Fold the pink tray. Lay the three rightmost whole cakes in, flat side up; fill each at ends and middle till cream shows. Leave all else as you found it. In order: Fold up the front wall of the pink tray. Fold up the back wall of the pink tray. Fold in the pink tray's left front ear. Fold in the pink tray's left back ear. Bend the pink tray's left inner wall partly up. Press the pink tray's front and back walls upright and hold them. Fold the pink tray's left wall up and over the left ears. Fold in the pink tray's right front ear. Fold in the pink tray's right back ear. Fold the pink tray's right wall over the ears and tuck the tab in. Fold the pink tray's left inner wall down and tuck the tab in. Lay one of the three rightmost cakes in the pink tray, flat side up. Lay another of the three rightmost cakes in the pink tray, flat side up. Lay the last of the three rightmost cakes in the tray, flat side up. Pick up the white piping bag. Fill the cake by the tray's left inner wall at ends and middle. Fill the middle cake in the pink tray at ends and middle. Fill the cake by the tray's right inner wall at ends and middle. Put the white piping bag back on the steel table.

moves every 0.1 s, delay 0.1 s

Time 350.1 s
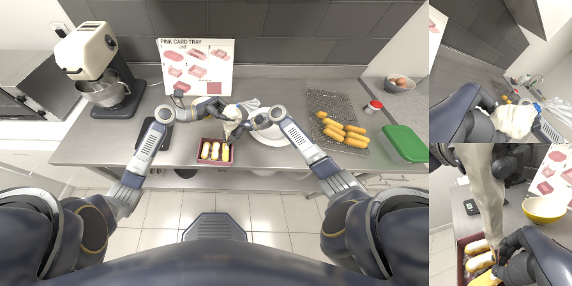C558 R518638339454576455429500571002t515538625i524555625m506555625r490540565l479539559e598606277 L520596342591518464462504407006t514474625i524453625m506453625r490458560l479459555e430620273 E500558

R500506499 L499506499
R500504499
R500503499
R499504499 L500497498
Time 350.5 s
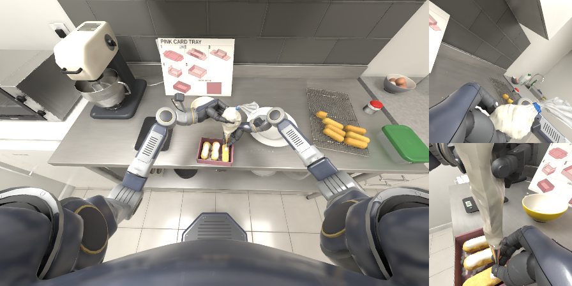C558 R518641339454576455429500571002t515538625i524555625m506555625r490540565l479539559e597608277 L520599342591519464462504407006t514474625i524453625m506453625r490458560l479459555e431621271 E500558

R499505499 L500494499
R500505498 L500493499
R500504498 L499493499e495496504
R500503499 L499494498
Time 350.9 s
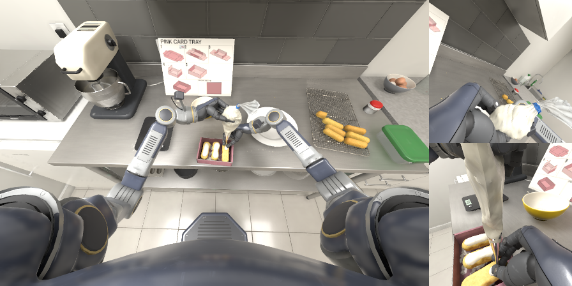C558 R518643339454576455429500571002t515538625i524555625m506555625r490540565l479539559e596608276 L520597342591519464462504407006t514474625i524453625m506453625r490458560l479459555e430621272 E500558

L499494499
L500495499
hold
hold
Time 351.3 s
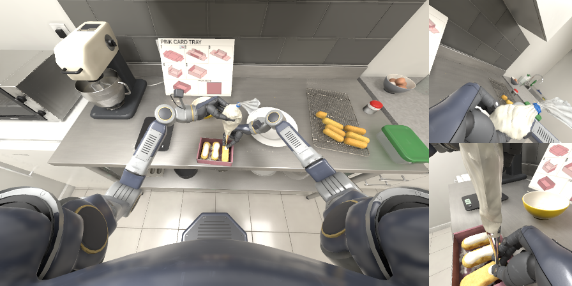C558 R518644339454576455429500571002t515538625i524555625m506555625r490540565l479539559e596609276 L520595342591519463462504407006t514474625i524453625m506453625r490458560l479459555e429620273 E500558

hold
hold
hold
hold
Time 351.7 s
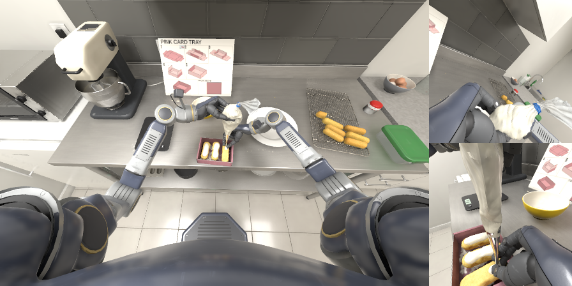C558 R518644339454576455429500571002t515538625i524555625m506555625r490540565l479539559e596609276 L520595342591519464462504407006t514474625i524453625m506453625r490458560l479459555e429620273 E500558

hold
hold
hold
hold
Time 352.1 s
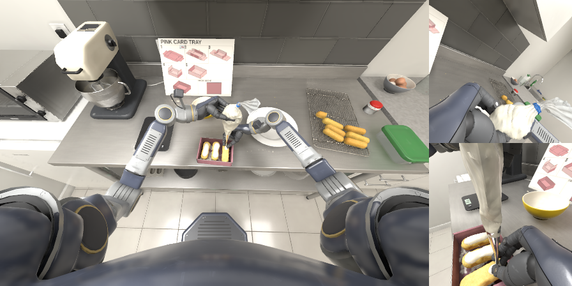C558 R518644339454577455429500571002t515538625i524555625m506555625r490540565l479539559e596609276 L520595342591519464462504407006t514474625i524453625m506453625r490458560l479459555e429620273 E500558

hold
hold
hold
R499498499 L499497499
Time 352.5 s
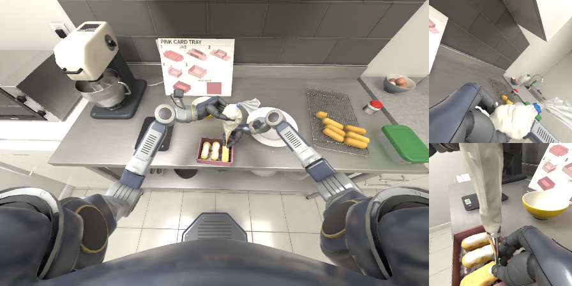C558 R518644339454577455429500571002t515538625i524555625m506555625r490540565l479539559e596609276 L520595342591519464462504407006t514474625i524453625m506453625r490458560l479459555e429620273 E500558

R499495499 L499494499
R500491498e504495504 L499491498
R500488498 L500490498
R500486499 L500491499
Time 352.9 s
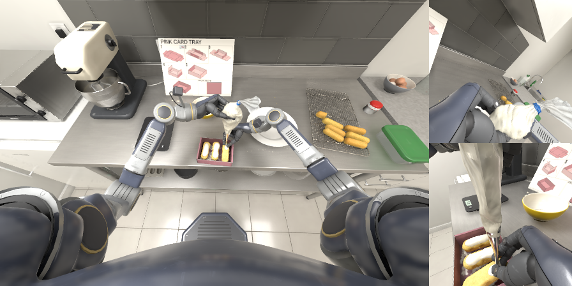C558 R518641339454577455430500571002t515538625i524555625m506555625r490540565l479539559e597608277 L520592342591519464462504407006t514474625i524453625m506453625r490458560l479459555e429619274 E500558

R500484499 L500493499
R499484499 L499495499
R499486499 L499496499
R499488499
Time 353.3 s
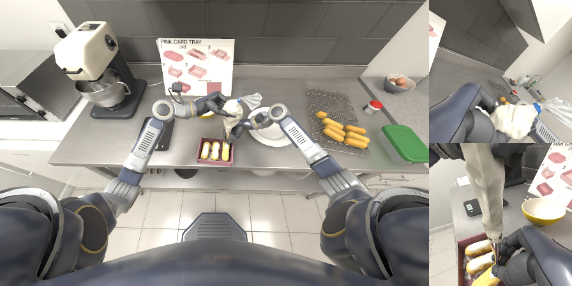C558 R518636339454577455430500571002t515538625i524555625m506555625r490540565l479539559e598606278 L520590342591519464462504407006t514474625i524453625m506453625r490458560l479459555e428618276 E500558

R500490499 L500499498
R500494499
hold
hold
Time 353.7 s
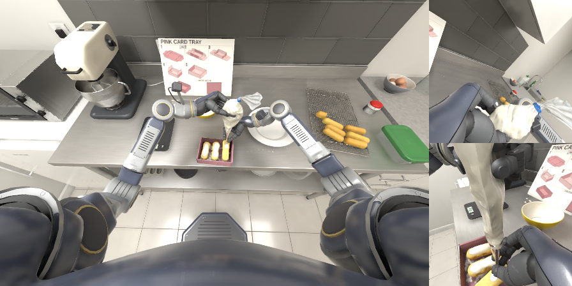C558 R518632340454577455429500571002t515538625i524555625m506555625r490540565l479539559e599605279 L520590342591519464462504407006t514474625i524453625m506453625r490458560l479459555e428618276 E500558

hold
hold
hold
hold
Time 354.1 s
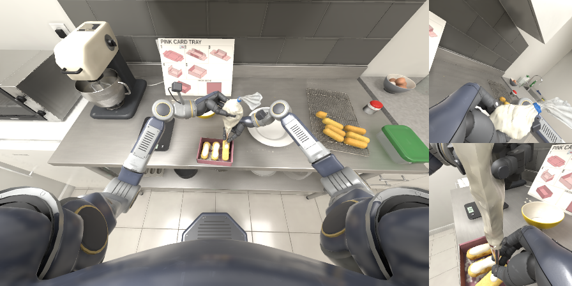C558 R518632339454577455429500571002t515538625i524555625m506555625r490540565l479539559e599605279 L520590342591519464462504407006t514474625i524453625m506453625r490458560l479459555e428618276 E500558

hold
hold
hold
hold
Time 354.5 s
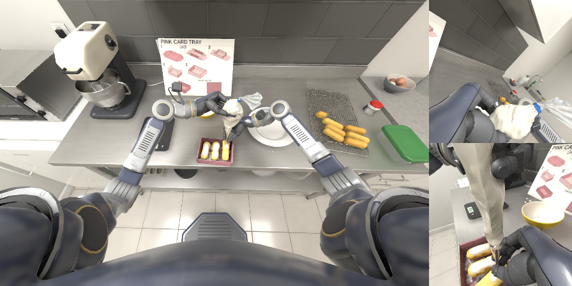C558 R518632339454576455429500571002t515538625i524555625m506555625r490540565l479539559e599605279 L520590342591519464462504407006t514474625i524453625m506453625r490458560l479459555e428618276 E500558

R500503498 L500504499
R500508498 L500508499
R500513499 L499511498
R499515499e498502500 L499513498
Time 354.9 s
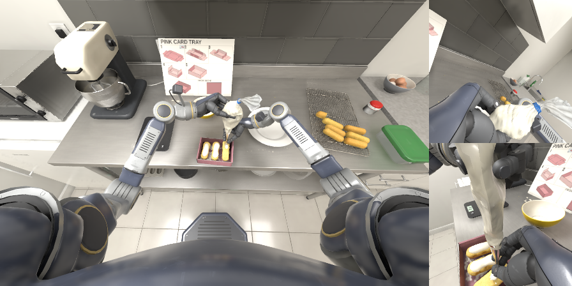C558 R518634339454576455430500571002t515538625i524555625m506555625r490540565l479539559e598606278 L520592342591519464462504407006t514474625i524453625m506453625r490458560l479459555e429619275 E500558

R499515499 L499512499
R500513499 L500508499
R499511498
R500509499 L499497499
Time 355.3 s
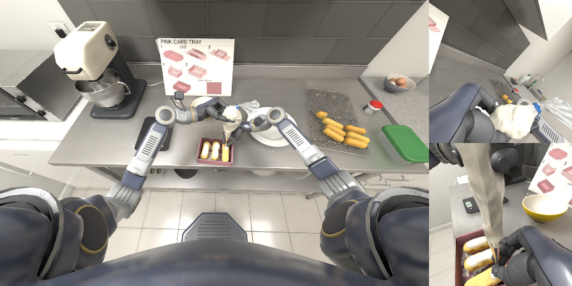C558 R518640339454576455429500571002t515538625i524555625m506555625r490540565l479539559e597607277 L520597342591519464462504407006t514474625i524453625m506453625r490458560l479459555e430621272 E500558

R500507499 L499494499
R500505499 L499493499
R500503499 L500492498
R499502499 L500491498
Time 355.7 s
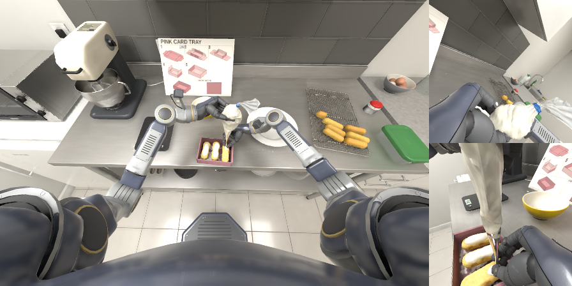C558 R518644339454576455429500571002t515538625i524555625m506555625r490540565l479539559e596608276 L520595342591519464462504407006t514474625i524453625m506453625r490458560l479459555e429620273 E500558

L500491499
L499492499
L499494498
hold
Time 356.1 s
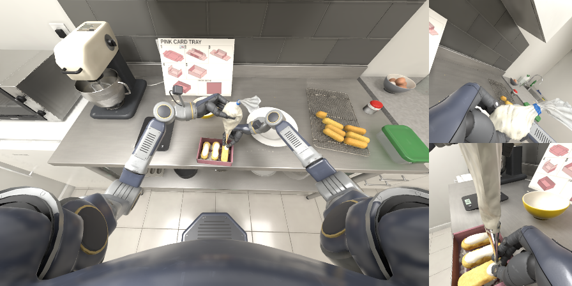C558 R518644340454576455429500571002t515538625i524555625m506554625r490540565l479539559e596608276 L520592342591519464462504407006t513474625i524453625m506453626r490458560l479459555e429619275 E500558

L500498499
Rt500501499
hold
hold
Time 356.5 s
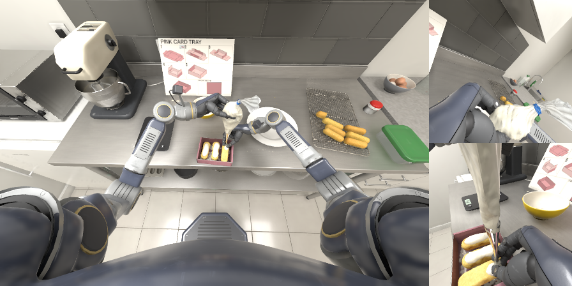C558 R518644340454576455429500571002t515538624i524555625m506554625r490540565l479539559e596608277 L520592342591519464462504407006t513474625i524453625m506453626r490458560l479459555e429619275 E500558

hold
Rt500504499i499498500m500499500r500500499l500500499
Rt500505499r500500497l500500498
Rt500506499i499497499l500500497
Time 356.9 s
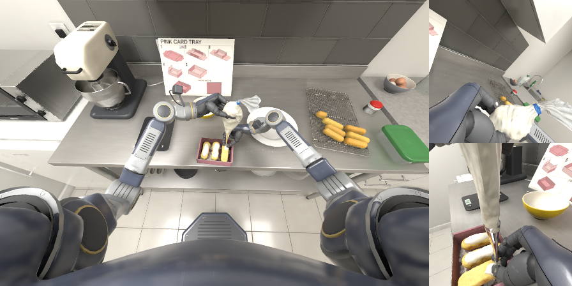C558 R518644340454576455429500571001t515539624i524555625m506554624r490540565l479539558e596608277 L520592342591519464462504407006t513474625i524453625m506453626r490458560l479459555e429619275 E500558

Rt500504499i500498499r500500497
Rt500503499r500501498l500501498
Rt500502499r500501499l500501500
Rt500501500i500499500m501500500r500500501
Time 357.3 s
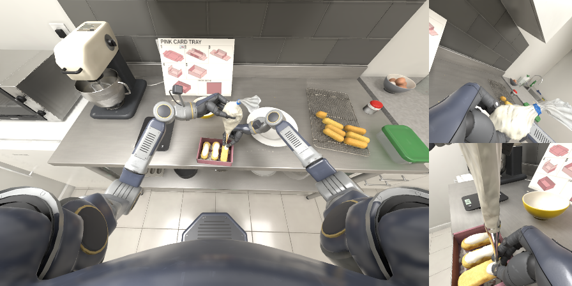C558 R518644340454576455429500571000t516539624i524555625m506554625r490541561l479540555e596608276 L520592342591519464462504407006t513474625i524453625m506453626r490458560l479459555e429619275 E500558

hold
Rm500501501r500500502l501499501
hold
Rl500500501
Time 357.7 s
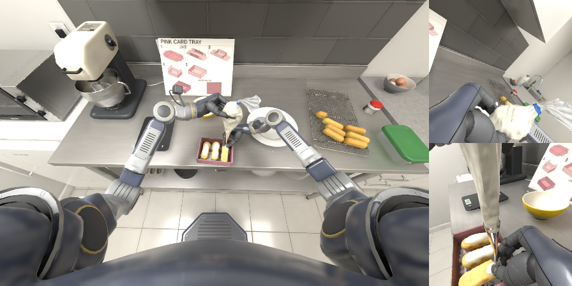C558 R518644340454576455429500571001t516539625i524555626m506554625r490541563l479540557e596608277 L520592342591519464462504407006t513474625i524453625m506453626r490458560l479459555e429619275 E500558

Rr500500501l500500501
L499497499
Rl500500501 L499495499
R500500498r500500501 L499495498
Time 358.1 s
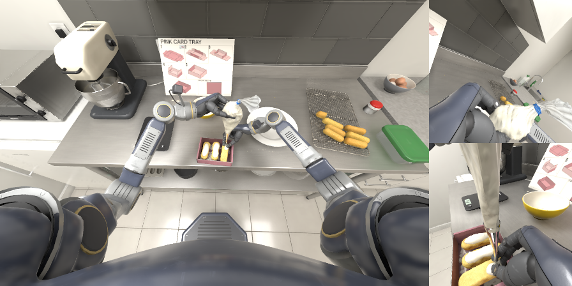C558 R518644340454576455429500571001t516539625i524555626m506554625r490541564l479539558e596608277 L520591342591519464462504407006t513474625i524453625m506453626r490458560l479459555e429619275 E500558

R500499498 L500495498
R500496498 L500494499
R500493499 L499492499
R500491499 L499490499
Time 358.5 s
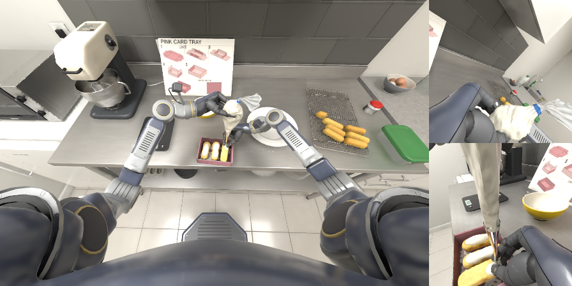C558 R518642339454576455430500571001t516539625i524555626m506554625r490541565l478540558e596608277 L520590342591519464462504407007t513474625i524453625m506453626r490458560l479459555e429619276 E500558

R500490498 L500490499
R500493498 L500493498e496496505
Le496497503
hold
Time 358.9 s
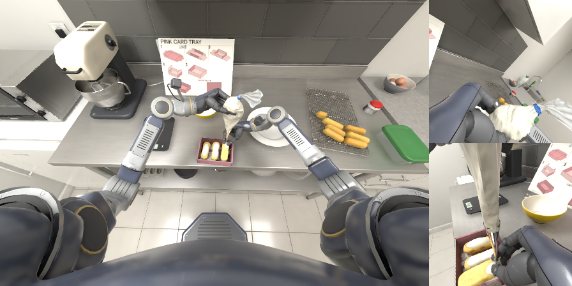C558 R518639339454576455430500571001t516539625i524555626m506554625r490541565l478540558e597607277 L520587342591519464462504407007t513474625i524453625m506453626r490458560l479459555e428617277 E500558

hold
hold
hold
hold
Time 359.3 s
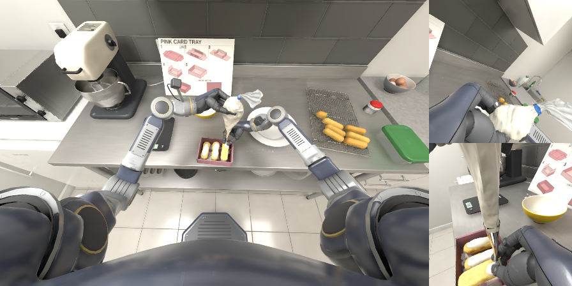C558 R518639339454576455430500571001t516539625i524555626m506554625r490541565l478540558e597607277 L520587342591519464462504407007t513474625i524453625m506453626r490458560l479459555e427617277 E500558

hold
hold
hold
hold
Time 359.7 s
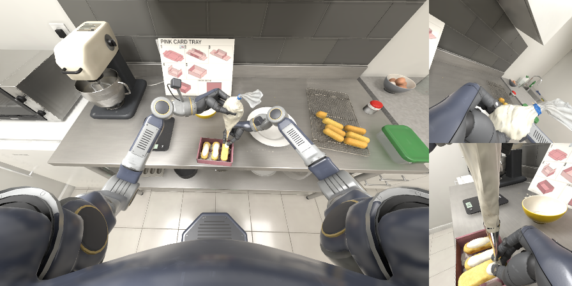C558 R518639339454576455429500571001t516539625i524555626m506554625r490541565l478540558e597607277 L520587342591519464462504407007t513474625i524453625m506453626r490458560l479459555e427617277 E500558

hold
R500502499 L499501499
R500505499 L499505499
R499508498 L499507499
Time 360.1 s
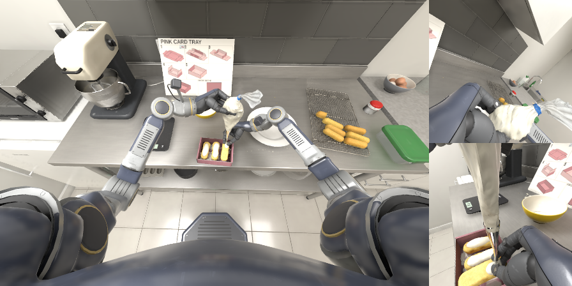C558 R518639340454576455429500571001t516539625i524555626m506554625r490541565l478540558e597607277 L520587342591519464462504407007t513474625i524453625m506453626r490458560l479459555e427617277 E500558

R499510498 L500508499
R499508499 L500508499
R500506499 L500507498
R500502499 L499505498
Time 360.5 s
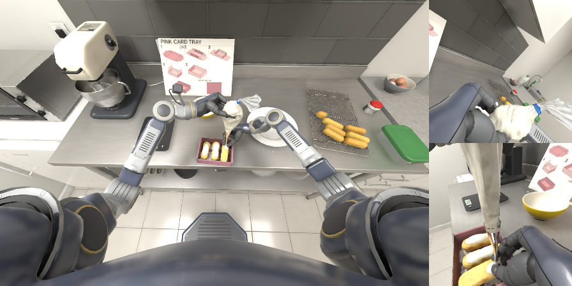C558 R518643339454576455429500571001t516539625i524555626m506554625r490541565l478540558e596608276 L520591342591518464462504407007t514474625i524453625m506453626r490458560l479459555e428619275 E500558

R500498498 L499503499
R500495498e503496503
R500494499
R499493499
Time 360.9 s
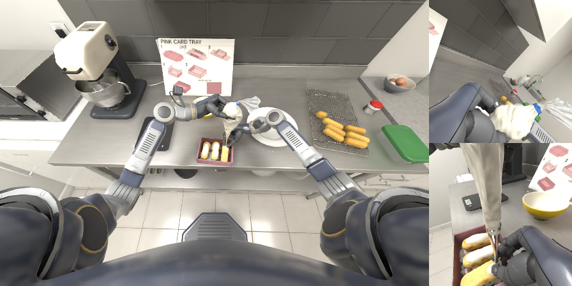C558 R518643339454577455429500571001t515539625i524555626m506555625r490541565l478540558e596608276 L520593342591518464462504407007t514474625i524453625m506453626r490458560l479459555e429619274 E500558

R499493499
R500492499 L500495498
R500490499 L500491498
R500487499 L499488499
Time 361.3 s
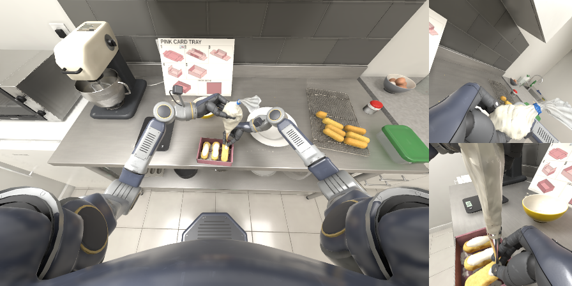C558 R518640339454577455429500571001t515539625i524555626m506555625r490541565l478540558e597607277 L520592342591519464462504407007t514474625i524453625m506453626r490458560l479459555e429619275 E500558

R500486499 L499487499
R499489499 L500490498
R499493499 L500495498
hold
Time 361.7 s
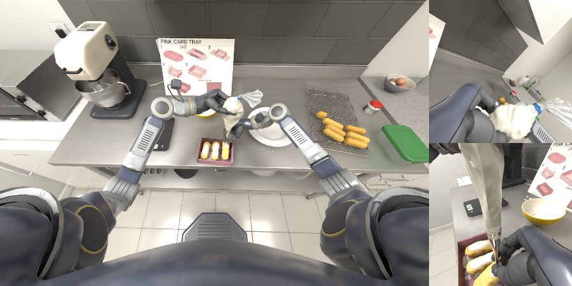C558 R518635339454577455430500571001t515539625i524555626m506555625r490541565l478540558e598606278 L520587342591519464462504407007t514474625i524453625m506453626r490458560l479459555e428618277 E500558

hold
hold
hold
hold
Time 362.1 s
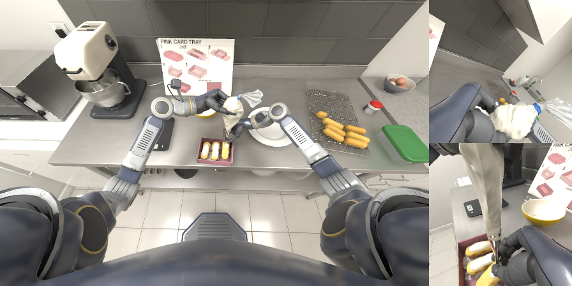C558 R518635339454577455429500571001t515539625i524555626m506555625r490541565l478540558e598606278 L520587342591519464462504407007t514474625i524453625m506453626r490458560l479459555e428618277 E500558

hold
hold
hold
hold
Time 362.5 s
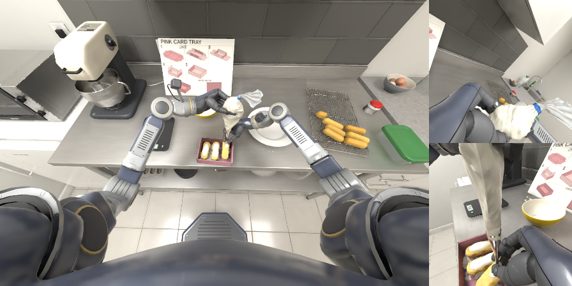C558 R518635339454577455429500571001t515539625i524555626m506555625r490541565l478540558e598606278 L520587342591519464462504407007t514474625i524453625m506453626r490458560l479459555e428618277 E500558

hold
hold
R499503499 L499502499
R499507499 L498506499
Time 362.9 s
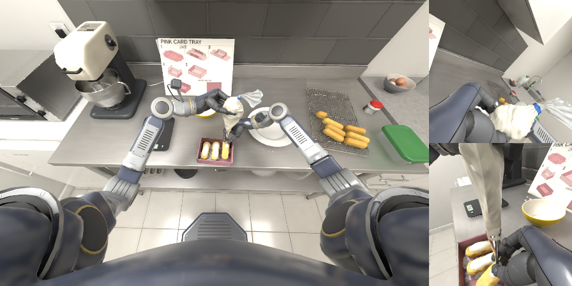C558 R518635339454577455429500571001t515539625i524555626m506555625r490541565l478540558e598606278 L520587342591519464462504407007t514474625i524453625m506453626r490458560l479459555e428618277 E500558

R498511499 L498509499
R498513499 L498511499
R499514499 L499511499
R499514499e498501500 L499509499
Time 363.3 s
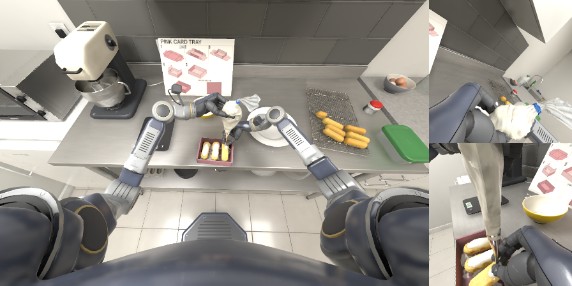C558 R517639340454576455429500571001t515539625i524555626m506555625r490541565l478540558e597607277 L520591342591519464462504407007t514474625i524453625m506453626r490458560l479459555e429619275 E500558

R499512498 L499506498
R500510498 L499504498
R500508499
R500505499
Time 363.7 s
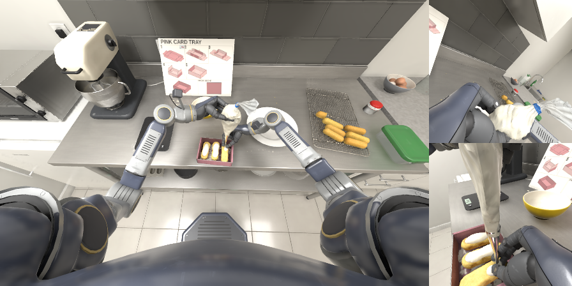C558 R517645339454576455429500571001t515539625i524555626m506555625r490541565l478540558e596608277 L520595342591519464462504407007t514474625i524453625m506453626r490458560l479459555e429620273 E500558

L500495499
R500502499 L500492499
L499489499
L499487499
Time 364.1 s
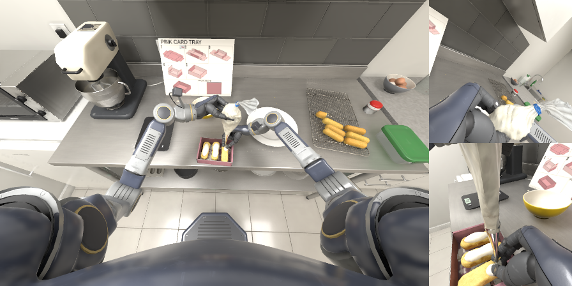C558 R517646340454576455429499571001t516539625i524555626m506554625r490541565l478540558e595609277 L520594342591519464462504407007t513474625i524453625m506453626r490458560l479459555e429620274 E500558

L500486499e494494509
Rt499498500i500502500m500502500r500500501l500500501 L500489499
L499490499
Rm500503500 L499490500
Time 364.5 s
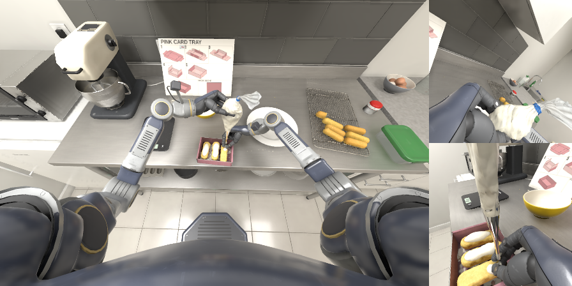C558 R517646340454577455429499571001t515539624i524555625m506554625r490541565l478539559e595609277 L520588342591519464462504407007t514474625i524453625m506453626r490458560l479459555e427618277 E500558

Rm500503501 L500494499
hold
hold
Rm500501501
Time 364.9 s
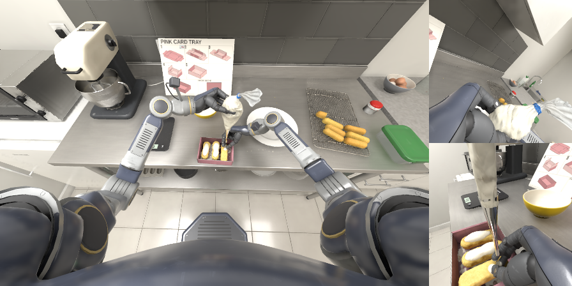C558 R517647340454577455429500571003t515538624i524556625m506556625r490541566l478539559e595609276 L520586342591519464462504407007t514474625i524453625m506453626r490458560l479459555e427617278 E500558

hold
hold
hold
hold
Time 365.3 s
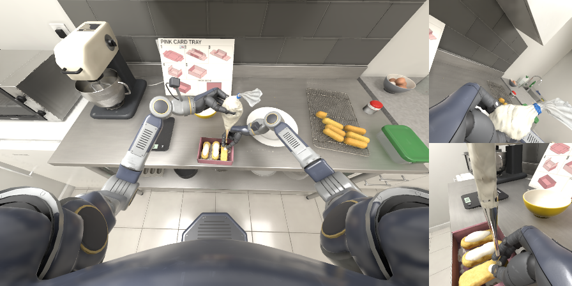C558 R517646340454577455429500571004t515538624i524556625m506557626r490541566l478539559e595609276 L520586342591519464462504407007t514474625i524453625m506453626r490458560l479459555e427617278 E500558

hold
Rm500499500
Rt500497500i500502500m500502500
R499498499t500492500i500508500m500509500
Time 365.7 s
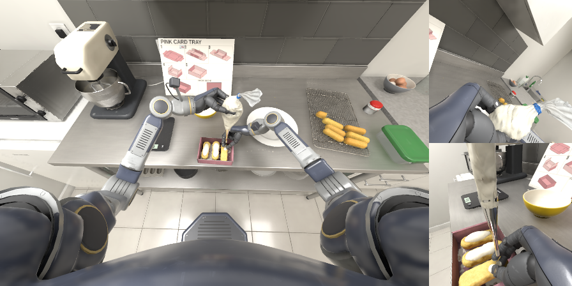C558 R517646340454577455429500571003t515538624i524556625m506556626r490541566l478539559e595609276 L520586342591519464462504407007t514474625i524453625m506453626r490458560l479459555e427617278 E500558

R500496499t500492500m499511499
R501491500m499510499
R502488501
R501487501m501500500
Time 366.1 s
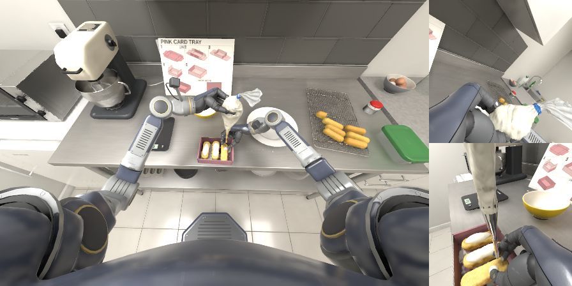C558 R517644340454577455429500571021t515530624i524564625m506568625r490541566l478539559e596608277 L520586342591519464462504407007t514474625i524453625m506453626r490458560l479459555e427617278 E500558

R500487500m501497501
R500485499m501496501
R500482498
R500480499e506492506
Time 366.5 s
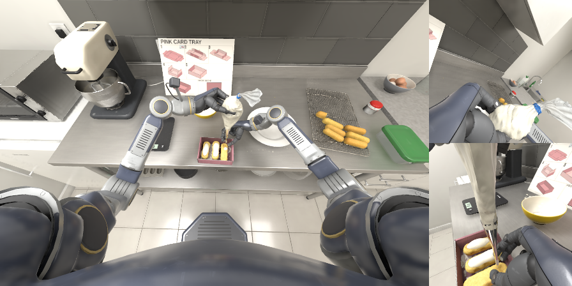C558 R518638340454577455429500571020t515529624i524564625m507565626r490541566l478539559e597607278 L520586342591519464462504407007t514474625i524453625m506453626r490458560l479459555e427617277 E500558

R500480499e506491506
R500483499
R499486499
R499492499
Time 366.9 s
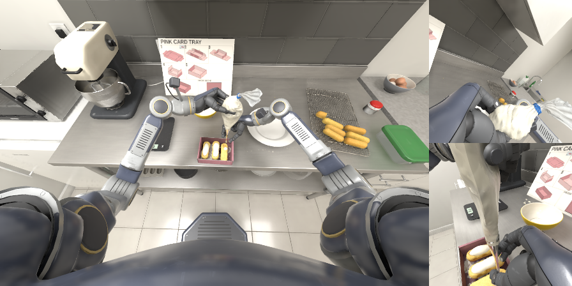C558 R518630340454577455430500571020t515529624i524564625m507564626r490541566l478539559e599604280 L520586342591519464462504407007t514474625i524453625m506453626r490458560l479459555e427617278 E500558

hold
hold
Rt500502500i500498500m500497500
R499499499t500505500i500495500m500494500
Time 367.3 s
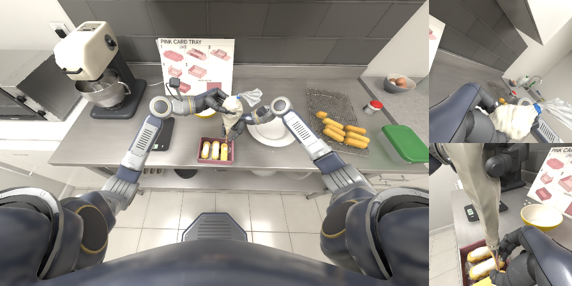C558 R518629340454577455429500571020t515529624i524564625m507564626r490541566l478539559e599603280 L520586342591519464462504407007t514474625i524453625m506453626r490458560l479459555e427617277 E500558

hold
R499499499t500505500i500495500m500494500
Rt500504500i500496500
Rt500503499i499498499m499497499
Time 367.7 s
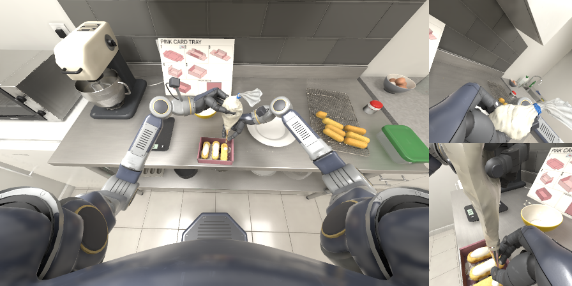C558 R517629340454576455429500571009t515534624i524559625m507558626r490541566l478539559e599603280 L520586342591519464462504407007t514474625i524453625m506453626r490458560l479459555e427617277 E500558

Rt501513496i498493498m499493497r500500498l501500499
Rt500503499i499498500m500498499r500499500l501500500
Rt501508497i499495499m500495498r500500498l500500499
Rt502515494i499492497m499492496r500500497l500500497
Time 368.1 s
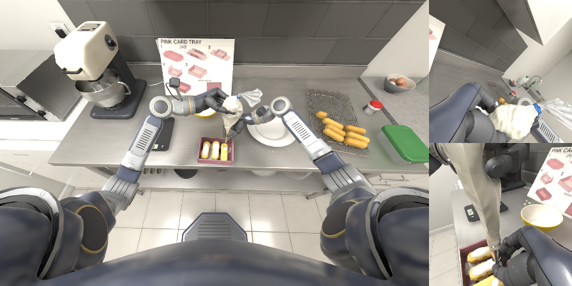C558 R517629340454577455429500571001t515539623i523555625m506554625r491540565l479539559e599603280 L520586342591519464462504407007t514474625i524453625m506453626r490458560l479459555e427617277 E500558

Rt502514495i499493497
Rt501511496i499495498m500493497r500500497
Rt502510497r499500497l501501498
R499500498t501508497i499497498m500494497l501501498
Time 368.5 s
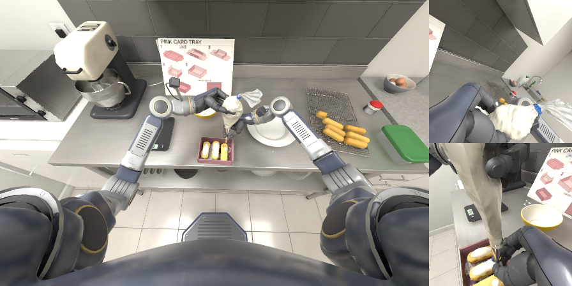C558 R517629340454577455429500571000t515540623i523554625m506554625r491540561l479540556e599603280 L520586342591519464462504407007t514474625i524453625m506453626r490458560l479459555e427617277 E500558

R499500496t501507498i499497499m499495498r500500497l500501498 L499499497
R498501494t501506498i500498499m499496498r500501497l500500498 L498501494
R497507489t501505498l500500498 L496508488
R496514485l500501498 L496514485
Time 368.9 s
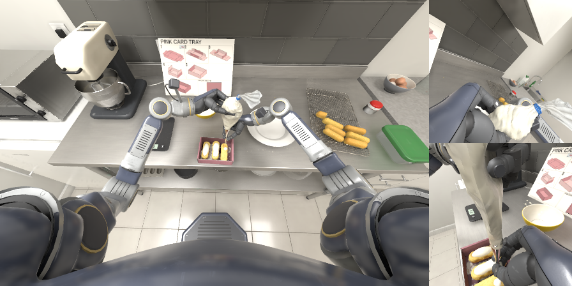C558 R517629339454577455429500571000t515540623i523554625m506554625r490541558l479541553e599604279 L519587340591519464462504407007t514474625i524453625m506453626r490458560l479459555e427618276 E500558

R496514487t501505499r500501499 L497514488
R498511493t501507498i499497499 L498510492
R499510498t501509498i499496499m500495498r500501499 L499509496
R500510499t501508497i499497499r499501499 L500510499
